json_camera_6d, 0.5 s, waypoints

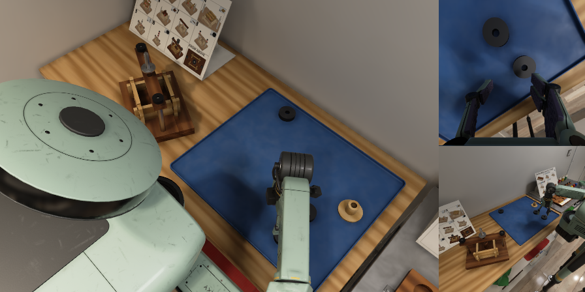R 161 188 1047, -2 57 82, 8 82 -57, 72. Base. Camera 1046, 2 -57 -82
{"arm": {"position": [0.161, 0.188, 1.047], "rotation": [0.996, -0.058, 0.064, 0.084, 0.819, -0.567], "gripper": 0.072}, "base": [0.000, 0.000, 0.000]}

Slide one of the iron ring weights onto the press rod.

{"arm": {"position": [0.182, 0.227, 1.050], "rotation": [0.995, -0.065, 0.070, 0.093, 0.813, -0.575], "gripper": 0.072}, "base": [0.000, 0.000, 0.000]}
